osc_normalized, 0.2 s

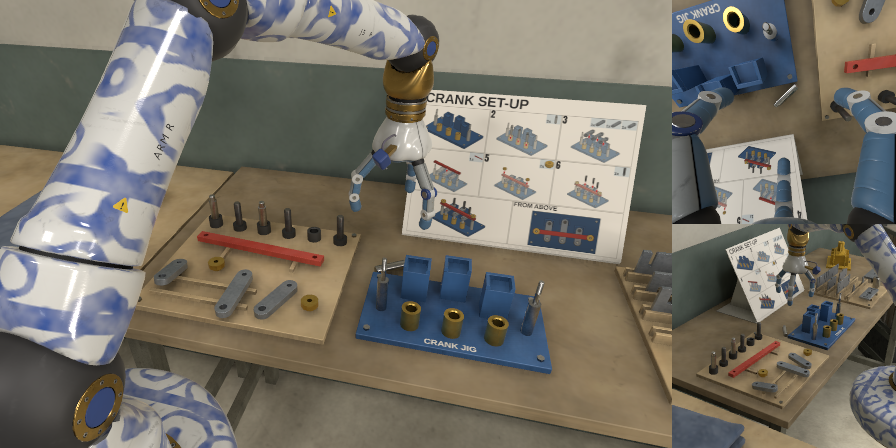R 565 -208 148, -1 1 -100, 67 74 0, 118, tips 0 -67 147, 58 34 147, -58 33 147. Base. Camera -106 -269 537, 81 20 -54, 24 -97 0

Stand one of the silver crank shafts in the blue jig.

[0.097, 0.013, -0.001, -0.014, 0.000, -0.194, -0.43, 0.000, 0.018, 0.004, -0.041, -0.023, 0.004, 0.047, -0.028, 0.004, 0.000, 0.000, 0.000]
